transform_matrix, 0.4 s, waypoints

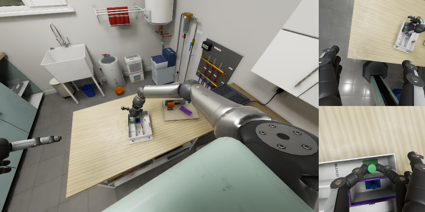R 653 -65 57, 22 35 -91, 94 -33 10, 12, tips 0 -16 144, 23 79 145, 0 14 146, -23 79 145. L 417 275 425, 37 -12 -92, -1 -99 12, 126, tips 0 76 145, 23 -74 147, 0 -74 147, -23 -74 147. Base. Head -28 50. Camera 123 -35 783, 56 -31 -77, -47 -88 0
right matrix: 0.261 0.940 0.217 0.653 0.877 -0.325 0.353 -0.065 0.403 0.098 -0.910 0.057; gripper: 0.012; thumb: 0.000 -0.016 0.144; index: 0.023 0.079 0.145; middle: 0.000 0.014 0.146; ring: -0.023 0.079 0.145
left matrix: 0.929 -0.007 0.370 0.417 0.039 -0.992 -0.117 0.275 0.368 0.123 -0.922 0.425; gripper: 0.126; thumb: 0.000 0.076 0.145; index: 0.023 -0.074 0.147; middle: 0.000 -0.074 0.147; ring: -0.023 -0.074 0.147
base: 0.000 0.000 0.000
head: -0.494 0.872

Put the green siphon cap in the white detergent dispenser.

right matrix: 0.261 0.940 0.218 0.653 0.877 -0.325 0.353 -0.066 0.403 0.099 -0.910 0.042; gripper: 0.000; thumb: 0.000 -0.004 0.139; middle: 0.000 -0.005 0.138
left matrix: 0.929 -0.007 0.370 0.417 0.039 -0.992 -0.116 0.275 0.368 0.122 -0.922 0.425
